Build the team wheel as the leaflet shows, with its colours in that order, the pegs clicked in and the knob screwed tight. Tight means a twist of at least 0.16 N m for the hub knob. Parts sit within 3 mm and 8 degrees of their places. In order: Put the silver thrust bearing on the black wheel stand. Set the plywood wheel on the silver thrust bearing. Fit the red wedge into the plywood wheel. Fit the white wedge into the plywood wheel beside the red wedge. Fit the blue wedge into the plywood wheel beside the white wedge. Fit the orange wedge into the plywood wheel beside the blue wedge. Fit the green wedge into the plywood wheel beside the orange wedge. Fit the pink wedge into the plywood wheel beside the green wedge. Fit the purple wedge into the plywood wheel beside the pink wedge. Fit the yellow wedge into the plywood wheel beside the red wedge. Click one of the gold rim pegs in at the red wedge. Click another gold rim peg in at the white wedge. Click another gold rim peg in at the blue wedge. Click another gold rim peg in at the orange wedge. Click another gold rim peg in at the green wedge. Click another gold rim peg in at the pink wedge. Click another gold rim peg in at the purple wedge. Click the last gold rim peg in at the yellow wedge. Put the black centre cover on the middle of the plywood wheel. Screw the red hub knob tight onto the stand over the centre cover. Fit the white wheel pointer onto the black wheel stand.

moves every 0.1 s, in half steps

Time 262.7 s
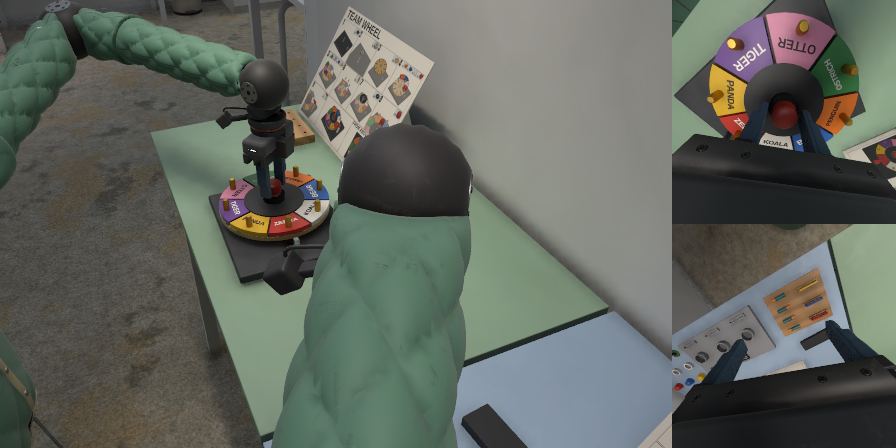C537 R511607330500600500485500599110e478583213 L469657489500600500534500594044e359598552

L500496497500390500500e512488497
L500498497500388500500
L498496499500386500500e510490497
L498496499500388500500
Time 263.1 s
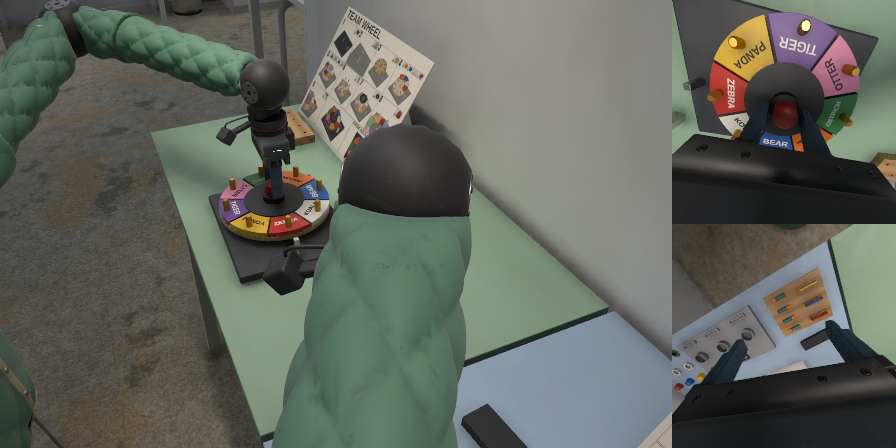C537 R511607330500600500485500599110e478583213 L469657489500600500456500590044e359597551

L498496499500388500500e508492499
L498498499500388500500
L497496498500388500500e510490497
L497498498500390500500
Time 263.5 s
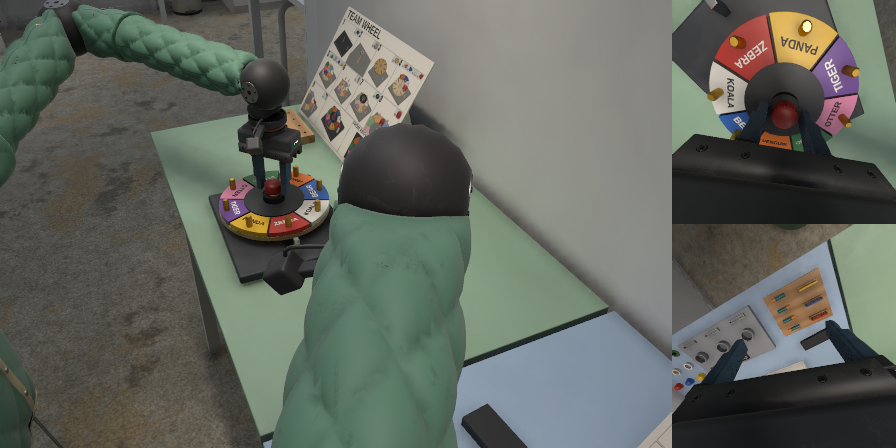C537 R511607330500600500485500599110e478583213 L469657489500600500405500532044e359596551

L500496497500394500500e508490499
L500496497500432500500
hold
L498498499501496498500
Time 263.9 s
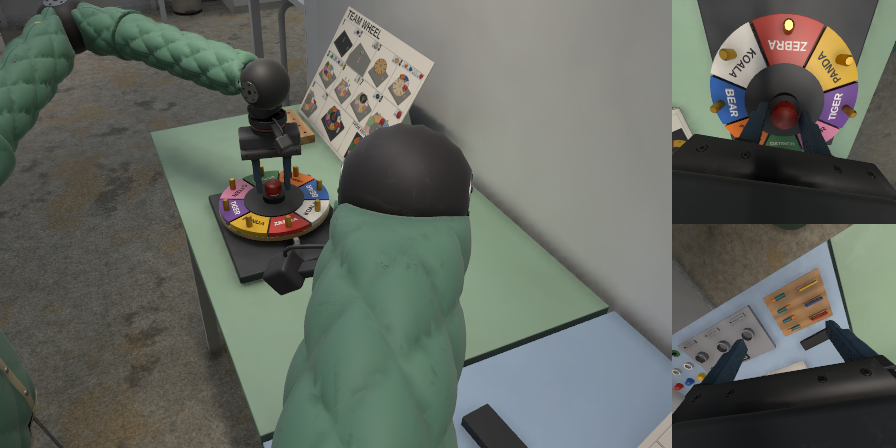C537 R511607330500600500485500599110e478583213 L469657489500600500402500482044e359595551

hold
L498496499500500500500
hold
hold
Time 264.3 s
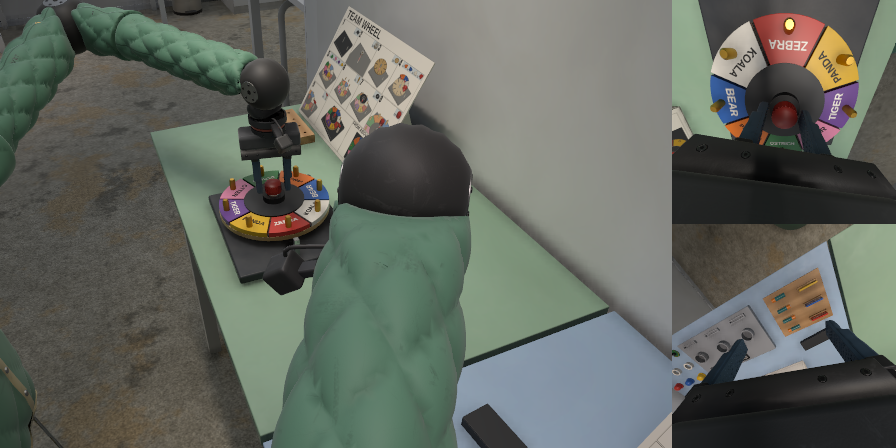C537 R511607330500600500485500599110e478583213 L469657489500600500402500481044e359595551

L497498498500500500479
hold
hold
hold
hold
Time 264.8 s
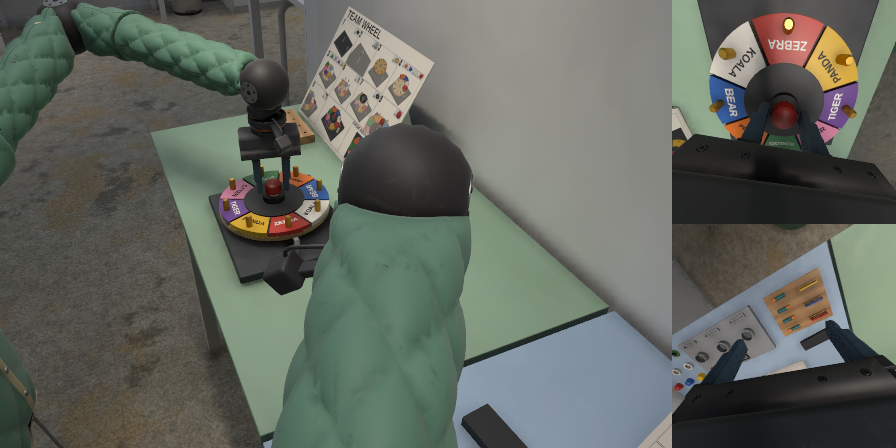C537 R511607330500600500485500599110e478583213 L468657489500600500402500481031e358595551

hold
L498496499500508500500
L498496499500544500500
L498496499500586500500e511498498
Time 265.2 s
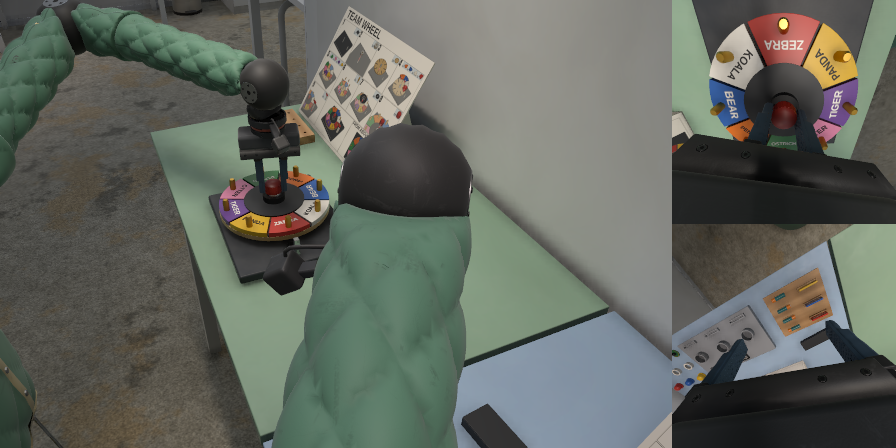C537 R511607330500600500485500599110e478583213 L468657489500600500400500493031e358596551

L500496497500608500500
L500496497501612498500e511498498
L500496497500612500500
L500496497500612500500
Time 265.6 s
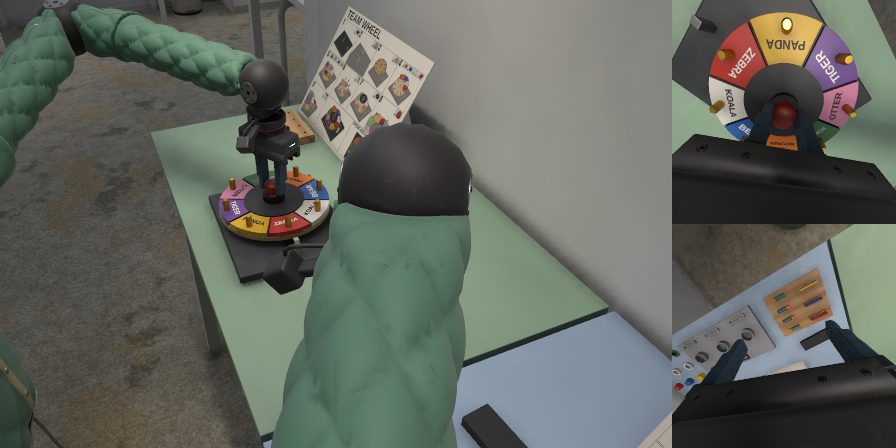C537 R511607331500600500485500599110e478583213 L468657489500600500424500566031e359596551

L501496498500614500500e509502502
L501496498500612500500
L501496498501614498500e511496498
L501496498500614500500
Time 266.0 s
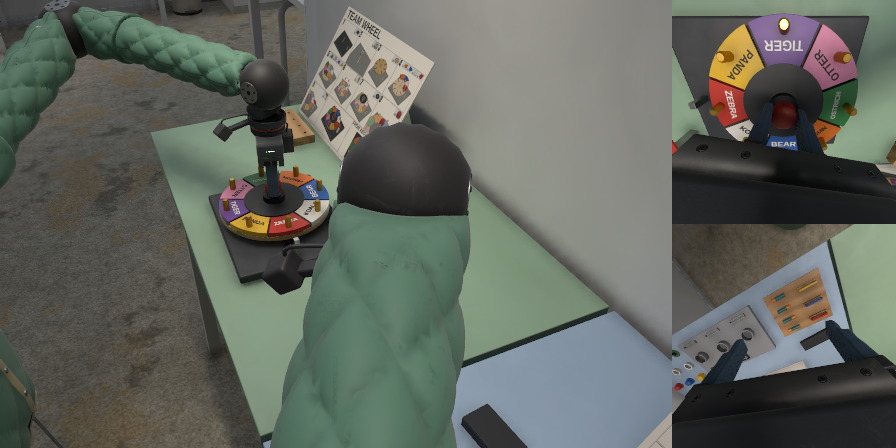C537 R511607331500600500485500599110e478583213 L468657489500600500496500600031e359597552

L500496497500612500500
L500496497501612498500e507502500
L500496497498610499500
L500496497500612500500e510500500
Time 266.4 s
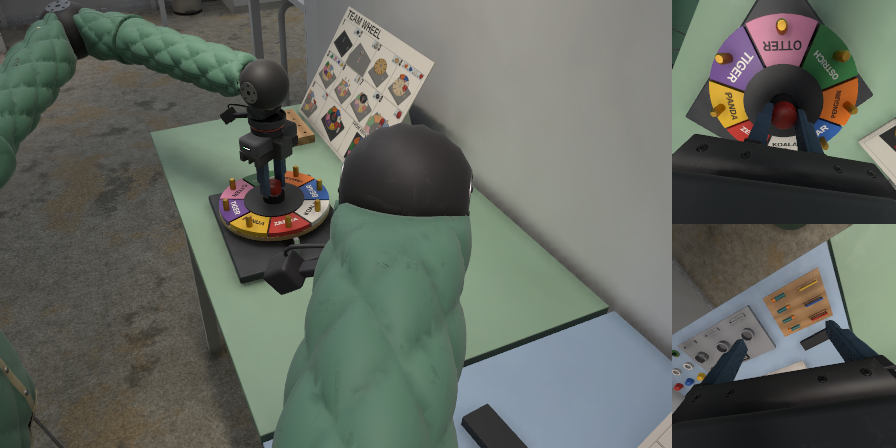C537 R511607331500600500485500599110e478583213 L468657490500600500569500572031e359598552

L500496497500610500500
L501496496500614500500e513502500
L501496496498612499500e511500498
L500496497498614499500
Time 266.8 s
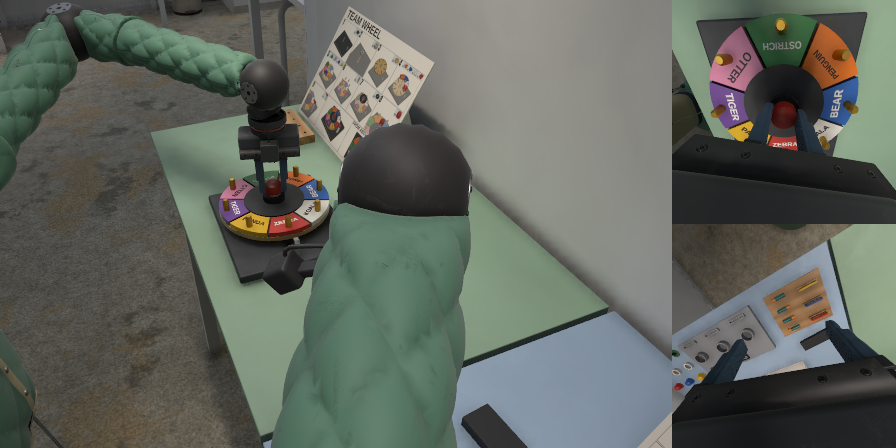C537 R511607331500600500485500599110e478583213 L468657490500600500600500500031e359599552

L500496497500612500500e510500500
L500496497500612500500
L500496497500612500500e510500500
L500496497500612500500
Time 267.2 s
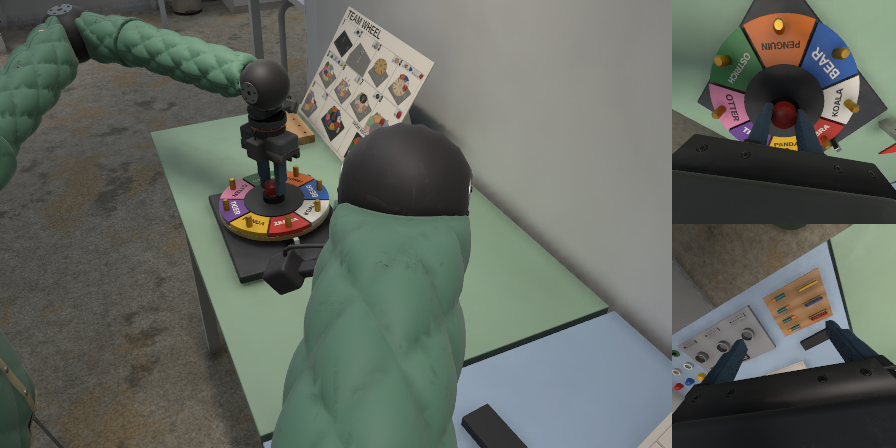C537 R511607331500600500485500599110e478583213 L469657490500600500570500428031e359600552

L500496497500612500500e510502500
L500496497500612500500
L500496497500614500500e507496500
L500496497500604500500
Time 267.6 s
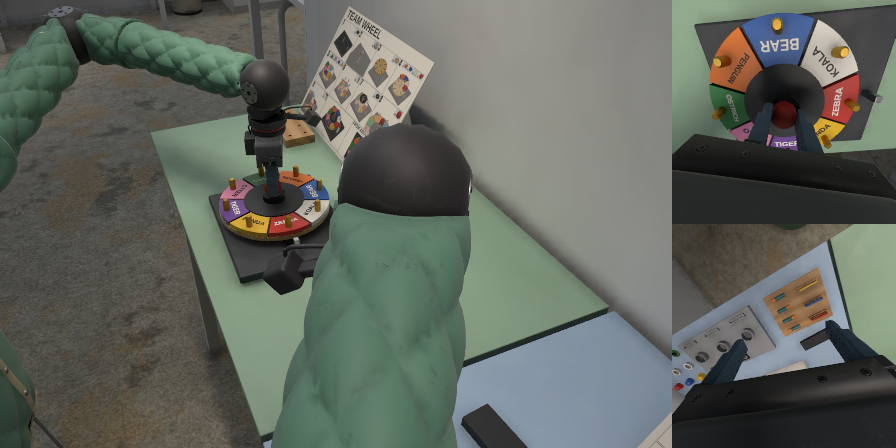C537 R511607331500600500485500599110e478583213 L469657489500600500497500400031e359601552

L500496497500570500500
hold
hold
hold
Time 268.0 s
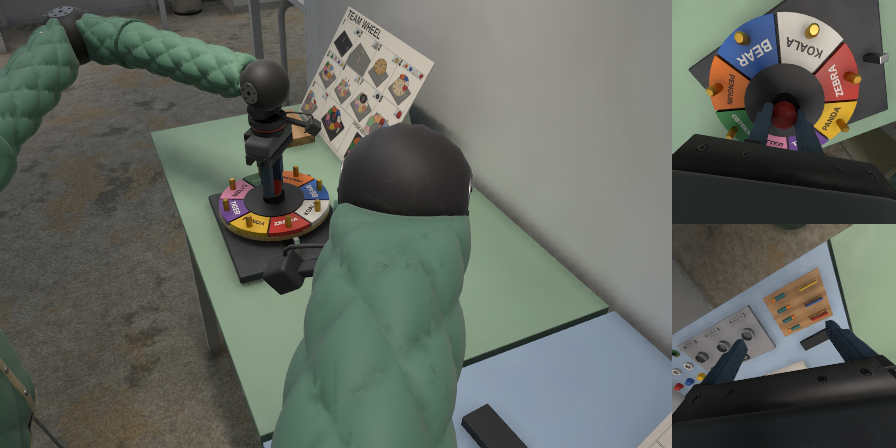C537 R511607331500600500485500599110e478583213 L469657489500600500467500406031e359601552

L498496499500500500513
hold
hold
hold
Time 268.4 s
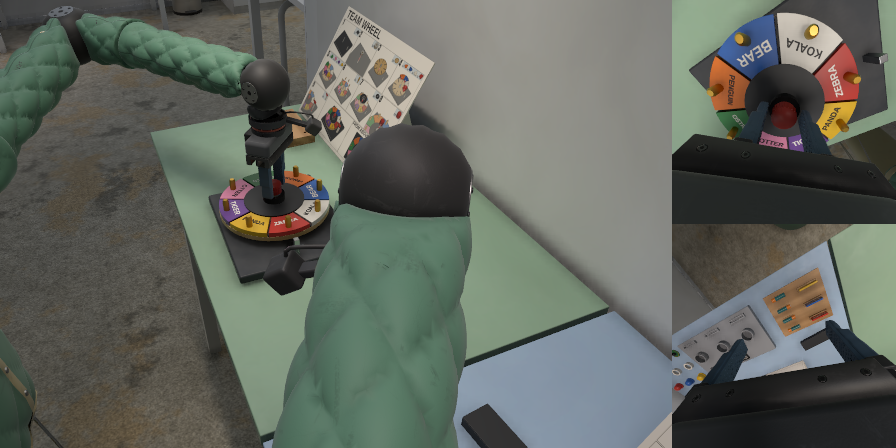C537 R511607330500600500485500599110e478583213 L469657489500600500466500406044e359601552

L497498498500474500500
L497498498500430500500e508494499
L498498499500398500500
L500496497500384500500e508490499
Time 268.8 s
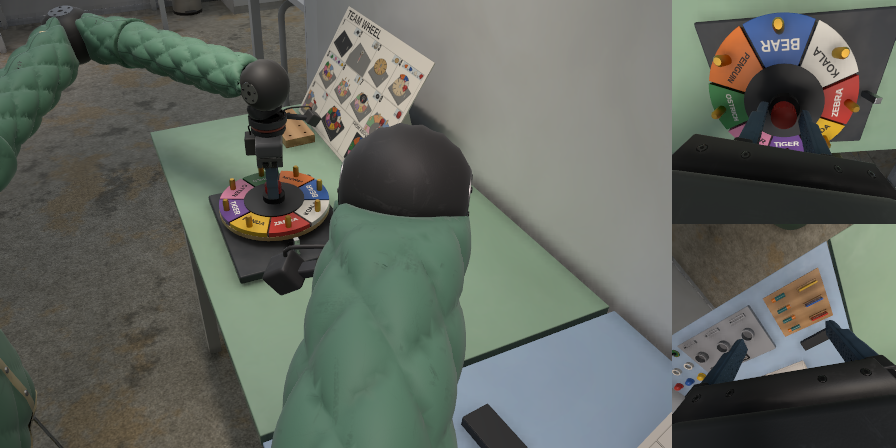C537 R511607330500600500485500599110e478583213 L469657489500600500518500402044e359601552

L500496497500386500500
L500496497501384498500
L498498499500386500500e508494499
L498496499500386500500
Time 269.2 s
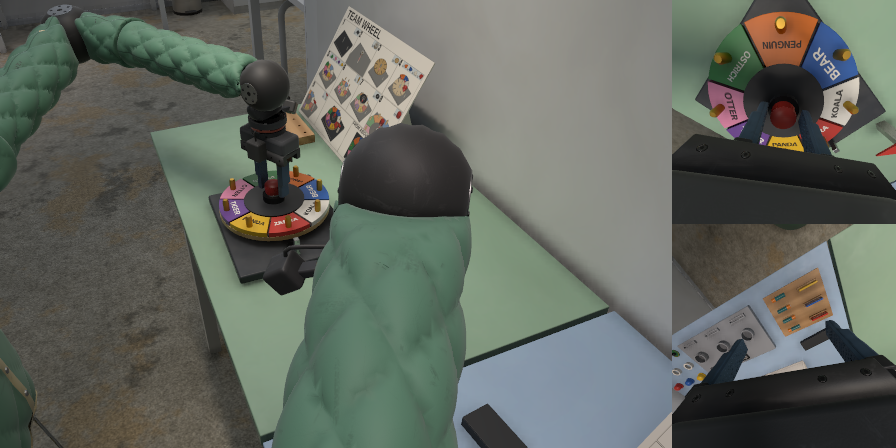C537 R511607331500600500485500599110e478583213 L469657489500600500585500447044e359600552

L498494499500382500500e510488497
L497498498500384500500
L498496499500384500500e510488497
L498498499500386500500
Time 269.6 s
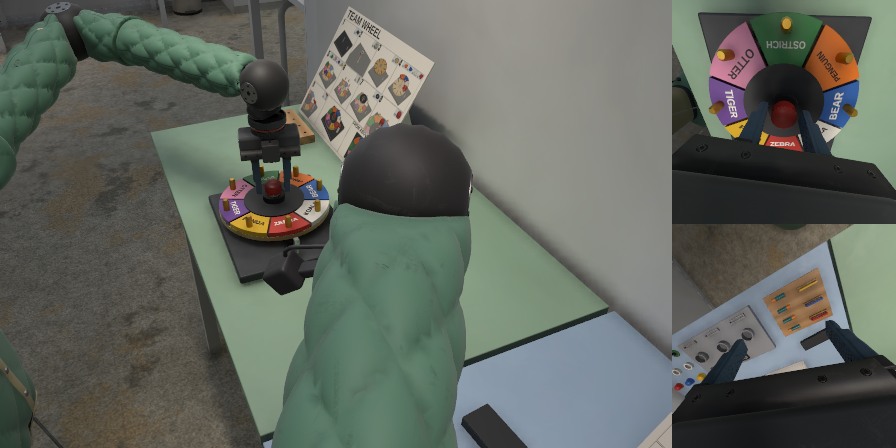C537 R511607330500600500485500599110e478583213 L469657489500600500597500526044e358599552

L500496497500384500500
L497498498500384500500e508494499
L498496499500386500500
L498496499500384500500
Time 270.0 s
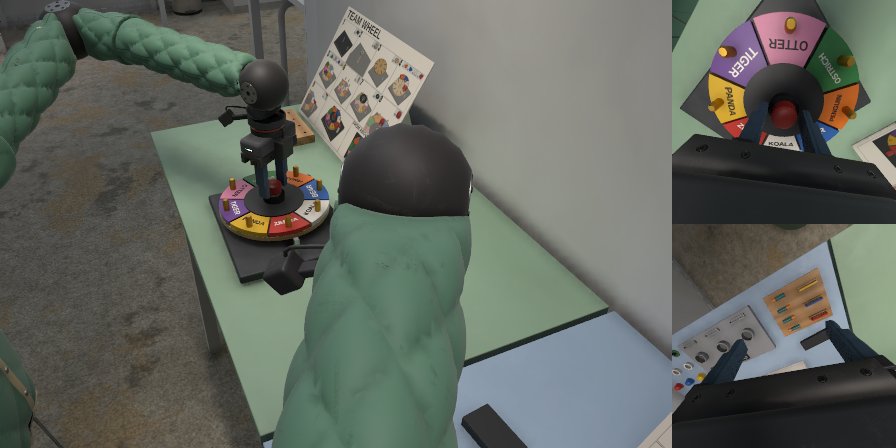C537 R511607330500600500485500599110e478583213 L469657489500600500546500589044e358598552

L500496497500384500500e512488497
L498496499500384500500
L498496499500386500500
L498498499500384500500e512490497
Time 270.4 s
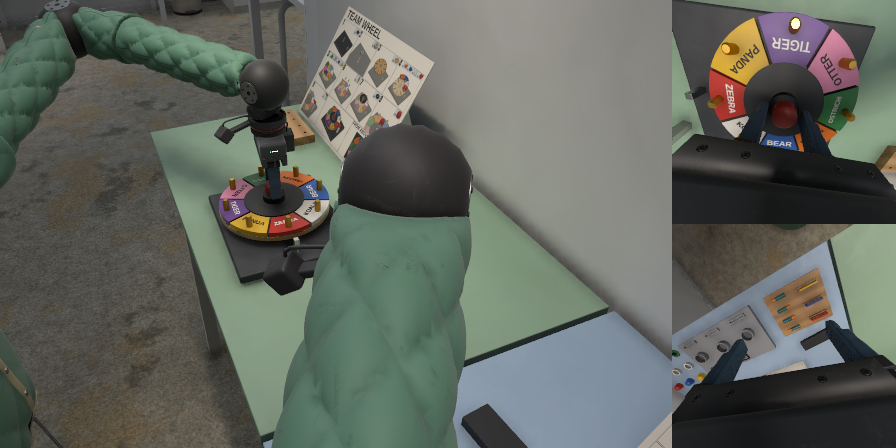C537 R511607330500600500485500599110e478583213 L469657489500600500466500594044e358597552

L498498499500384500500
L500496497500384500500
L497498498500386500500e512492497
L498496499500384500500
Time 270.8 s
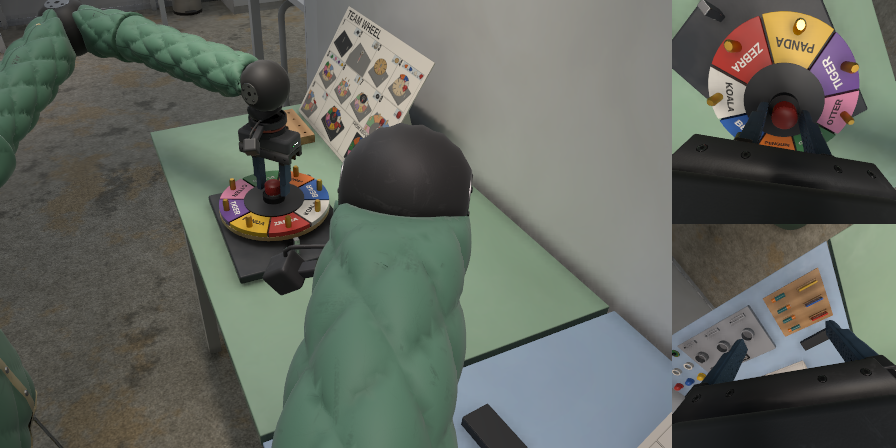C537 R511607331500600500485500599110e478583213 L469657489500600500408500538044e359596551

L498496499500410500500
L500496497500452500500
hold
hold
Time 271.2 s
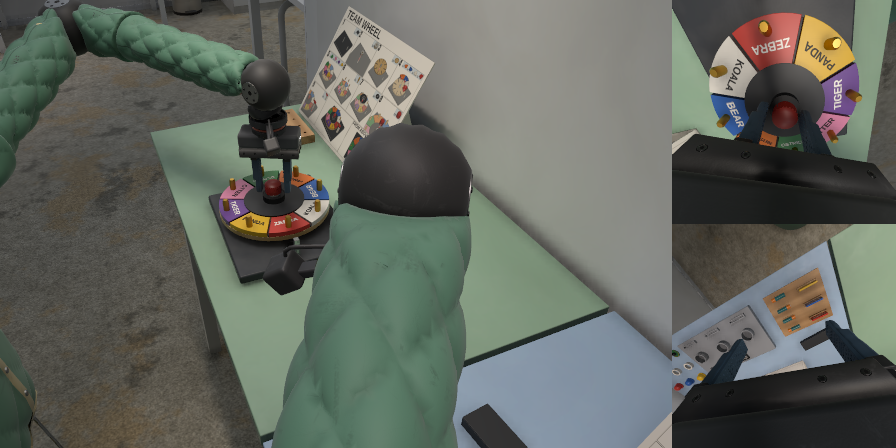C537 R511607330500600500485500599110e478583213 L469657489500600500400500507044e359596551

L497498498
hold
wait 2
L497498498
hold
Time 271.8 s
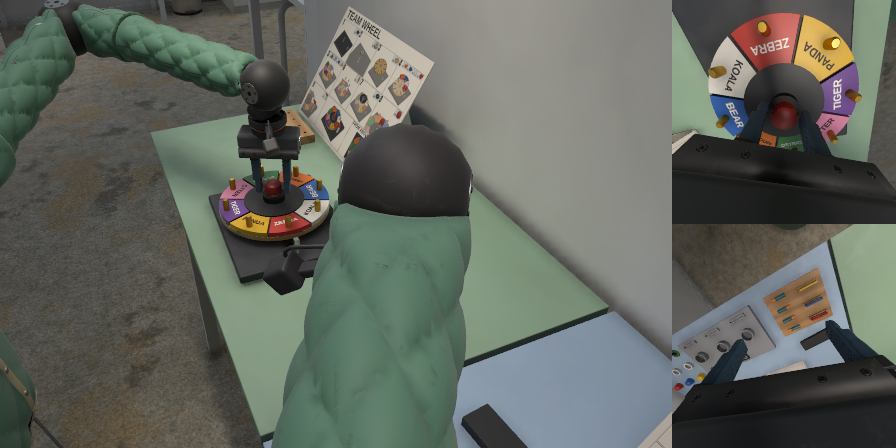C537 R511607330500600500485500599110e478583213 L468657489500600500400500508044e359596551

hold
L498496499
L498496499500500500478
hold
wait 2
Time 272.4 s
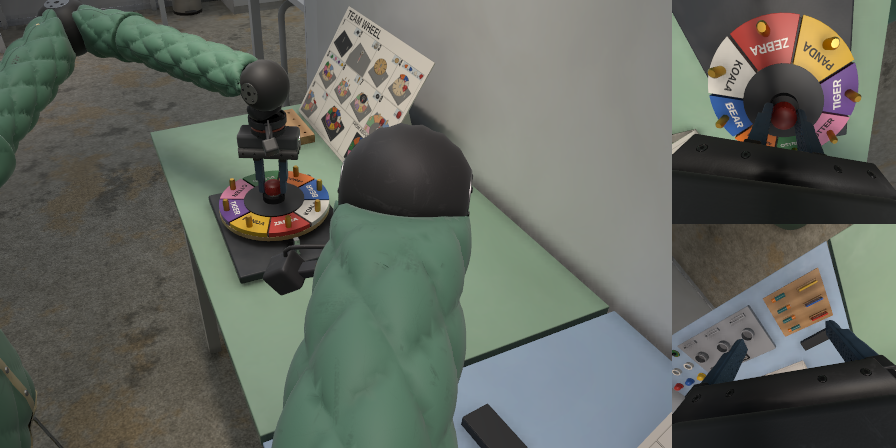C537 R511607330500600500485500599110e478583213 L468657489500600500400500508031e359596551

hold
hold
L498496499501506498500
L498496499501546498500e508494499
L498496499500588500500
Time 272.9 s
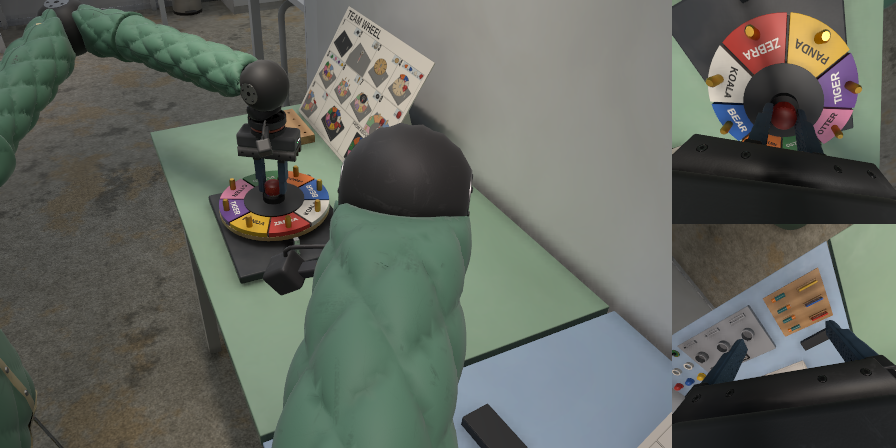C537 R511607330500600500485500599110e478583213 L468657489500600500404500529031e359596551

L498496499500610500500e507498500
L498496499500616500500
L498498499500616500500
L498498499500614500500e510504500
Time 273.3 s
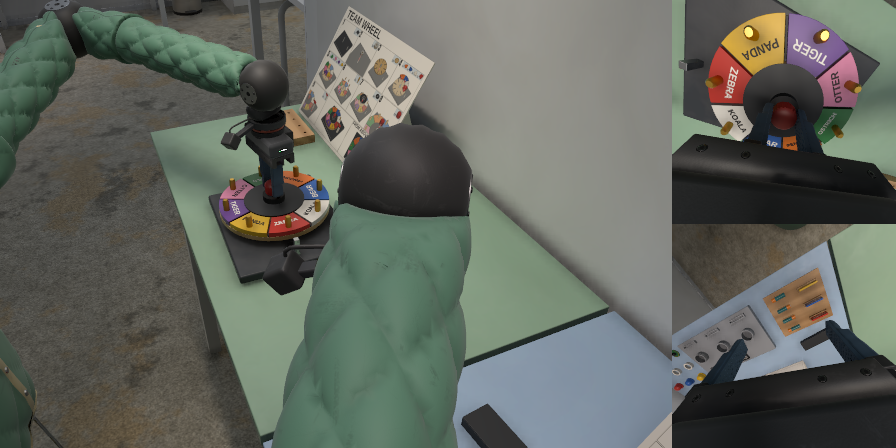C537 R511607330500600500485500599110e478583213 L468657489500600500455500589031e358597552

L498498499500618500500
L500498497500616500500e511496498
L500498497500616500500
L500498497500614500500
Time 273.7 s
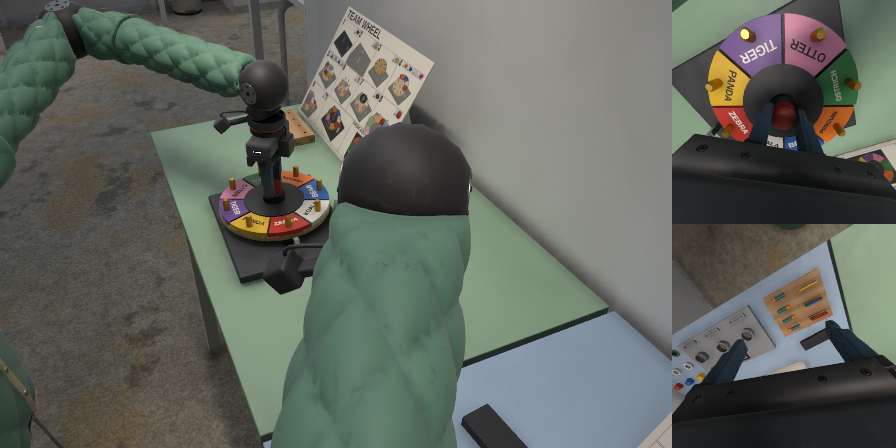C537 R511607331500600500485500599110e478583213 L468657490500600500537500593031e358597552

L500498497500618500500e510502500
L498498496500614500500
L498498496500616500500e511498498
L498498496500614500500
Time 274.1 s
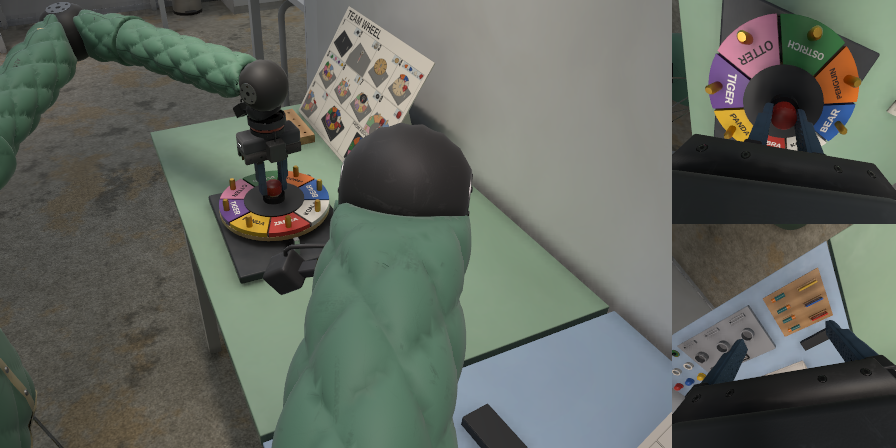C537 R511607331500600500485500599110e478583213 L468657490500600500593500537031e358599552

L498498496500618500500
L498498496500618500500e514502498
L498498496500614500500
L498498496500614500500e511496498
